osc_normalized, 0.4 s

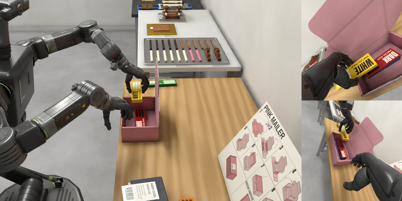R 497 -202 171, 6 6 -100, 64 76 8, 66, tips 15 6 124, 21 88 125, 4 87 125, -13 88 121, -28 90 109. L 573 94 130, 2 1 -100, -100 1 -2, 44, tips 15 -17 125, 21 -75 125, 4 -75 126, -12 -75 121, -28 -71 109. Base. Camera 592 -1201 896, 3 84 -54, 100 -3 0

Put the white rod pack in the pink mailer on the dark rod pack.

[-0.001, -0.003, 0.000, 0.000, 0.000, 0.000, -0.38, 0.000, 0.000, 0.000, 0.000, 0.000, 0.000, 0.000, 0.000, 0.000, 0.000, 0.000, 0.000, 0.000, 0.000, 0.000, 0.027, -0.473, -0.199, -0.006, 0.022, -0.002, 0.40, 0.000, 0.000, 0.000, 0.000, 0.000, 0.000, 0.000, 0.000, 0.000, 0.000, 0.000, 0.000, 0.000, 0.000, 0.000, 0.000, 0.000, 0.000]
